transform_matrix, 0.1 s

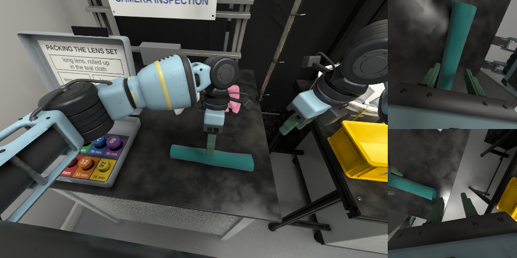R 511 -204 145, 15 8 -99, 51 -86 0, 41. L 481 -1 63, -38 0 -93, -93 2 38, 58. Base. Head 8 50. Camera 206 11 459, 64 9 -77, 14 -99 0
right matrix: 0.850 0.505 0.149 0.511 0.498 -0.863 0.084 -0.204 0.172 0.003 -0.985 0.145; gripper: 0.041
left matrix: -0.013 -0.925 -0.379 0.481 -1.000 0.015 -0.002 -0.001 0.008 0.379 -0.925 0.063; gripper: 0.058
base: 0.000 0.000 0.000
head: 0.140 0.872

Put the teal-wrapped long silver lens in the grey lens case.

right matrix: 0.849 0.506 0.150 0.510 0.499 -0.862 0.085 -0.204 0.172 0.003 -0.985 0.145
left matrix: -0.013 -0.926 -0.378 0.481 -1.000 0.015 -0.002 -0.001 0.007 0.378 -0.926 0.060
